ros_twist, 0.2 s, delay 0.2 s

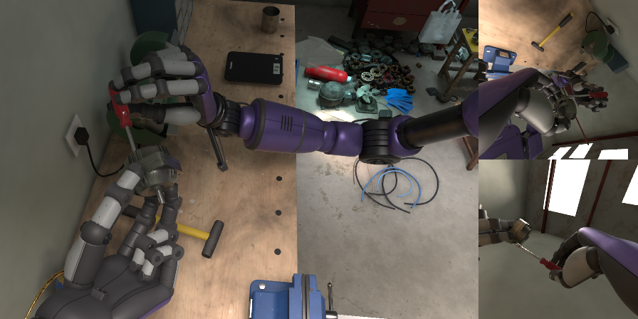R 827 -332 475, 81 48 33, -40 4 92, 15, tips 27 58 217, 41 99 219, 12 100 219, -18 75 98, -39 74 88. L 743 -154 459, -30 -86 41, 26 34 90, 70, tips 27 -32 218, 42 -131 220, 10 -126 219, -18 -75 98, -39 -73 89. Camera 588 148 981, 2 -58 -81, -100 -8 3

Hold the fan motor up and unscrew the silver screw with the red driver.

right_twist: {linear: {x: -0.004, y: 0.003, z: -0.003}, angular: {x: 0.04, y: -0.08, z: 0.07}}
right_gripper: {position: 0.000}
right_thumb: {thumb_x: 0.000, thumb_y: 0.000, thumb_z: 0.000}
right_index: {index_x: 0.000, index_y: 0.000, index_z: 0.000}
right_middle: {middle_x: 0.000, middle_y: 0.000, middle_z: 0.000}
right_ring: {ring_x: 0.000, ring_y: 0.000, ring_z: 0.000}
right_little: {little_x: 0.000, little_y: 0.000, little_z: 0.000}
left_twist: {linear: {x: 0.008, y: 0.005, z: 0.003}, angular: {x: -0.08, y: 0.18, z: -0.09}}
left_gripper: {position: 0.055}
left_thumb: {thumb_x: 0.000, thumb_y: 0.000, thumb_z: 0.000}
left_index: {index_x: 0.000, index_y: 0.000, index_z: 0.000}
left_middle: {middle_x: 0.000, middle_y: 0.000, middle_z: 0.000}
left_ring: {ring_x: 0.000, ring_y: 0.000, ring_z: 0.000}
left_little: {little_x: 0.000, little_y: 0.000, little_z: 0.000}
